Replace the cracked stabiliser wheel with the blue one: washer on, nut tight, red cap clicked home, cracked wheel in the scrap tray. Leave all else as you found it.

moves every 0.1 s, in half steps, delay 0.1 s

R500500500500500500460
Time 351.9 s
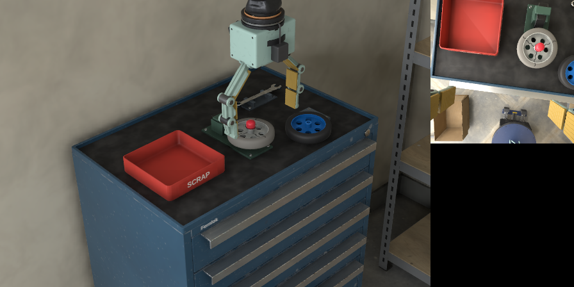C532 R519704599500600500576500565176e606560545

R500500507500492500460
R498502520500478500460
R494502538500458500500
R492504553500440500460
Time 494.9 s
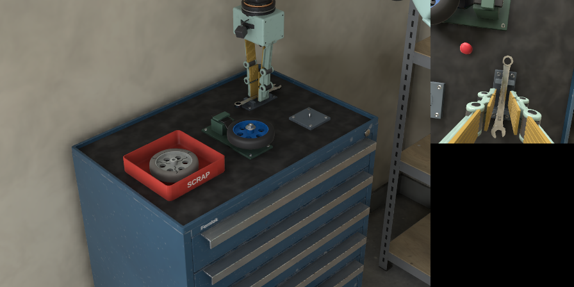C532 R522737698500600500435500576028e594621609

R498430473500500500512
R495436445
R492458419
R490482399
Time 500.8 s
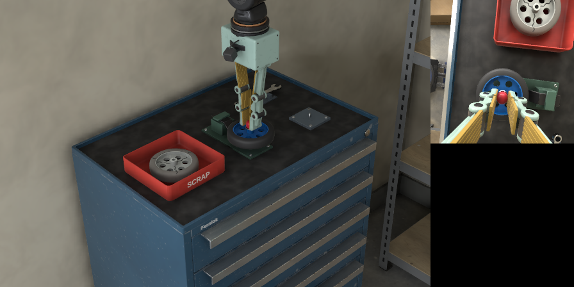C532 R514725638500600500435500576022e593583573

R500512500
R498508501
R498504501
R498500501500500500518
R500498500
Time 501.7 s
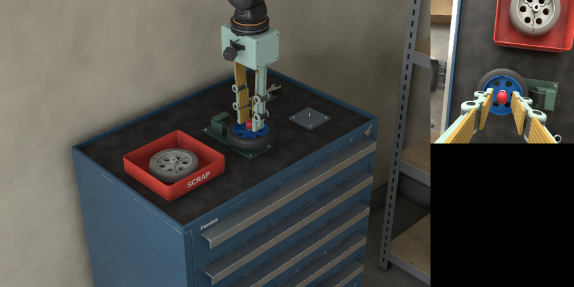C532 R514725638500600500435500576040e594583572

R500498500
R500490500
R500476500
R500454500
R498434501500500500540
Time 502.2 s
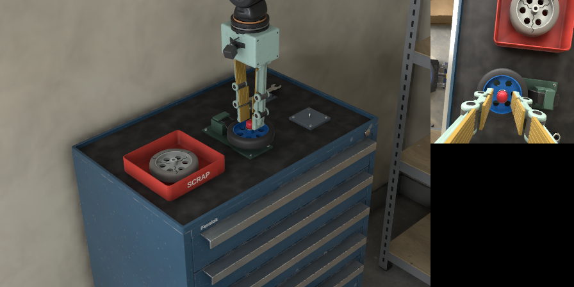C532 R514722638500600500435500576040e594582572

R500418500500500500540
R500414500499500498540
R500416500499500498540
R500428500499500498540
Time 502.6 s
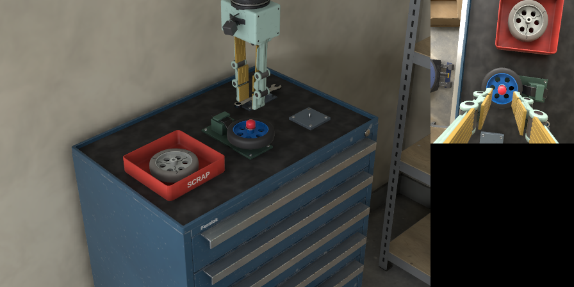C532 R514706638500600501435499576049e598576568

R500450500499500498527
R500468500
R498486501
hold
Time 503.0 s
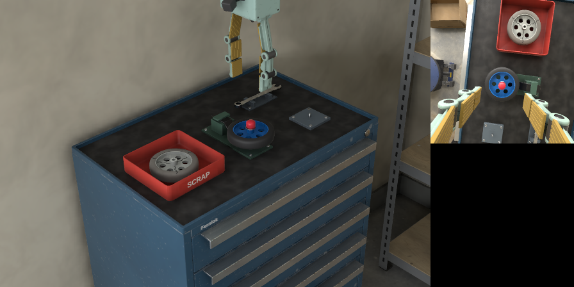C532 R514694638500600501435499576090e601573566

hold
hold
hold
hold
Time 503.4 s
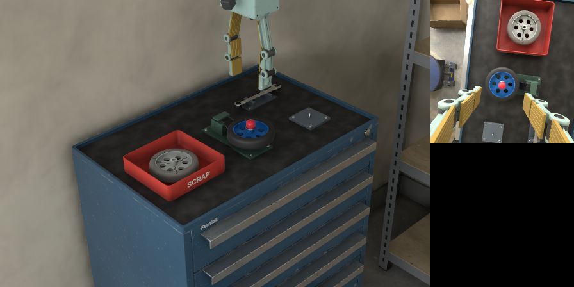C532 R514693638500600500435500576090e600573566

hold
hold
hold
hold
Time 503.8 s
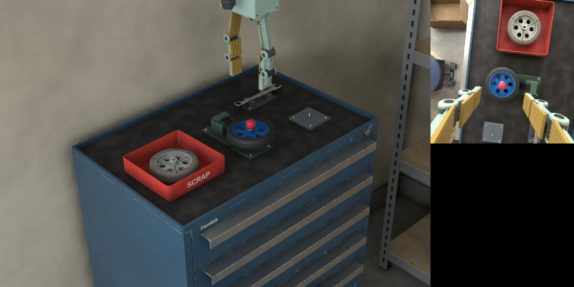C532 R514693638500600500435500576090e600573567

hold
hold
hold
hold
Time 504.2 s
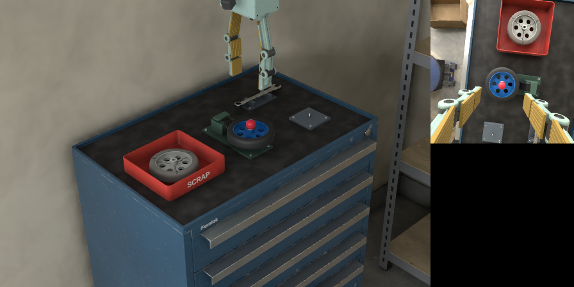C532 R514693638500600500435500576090e600573567

done
